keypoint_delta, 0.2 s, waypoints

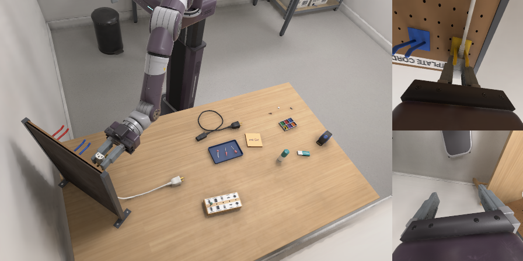R -287 610 1042, 0 100 0, 68 0 -73, 94. L -190 697 339, -52 1 -85, 85 1 -52, 23. Base. Camera 1873, 10 83 55, 99 -12 0

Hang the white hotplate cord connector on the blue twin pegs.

R500500500500500500500500500 L501486501480499512519500488
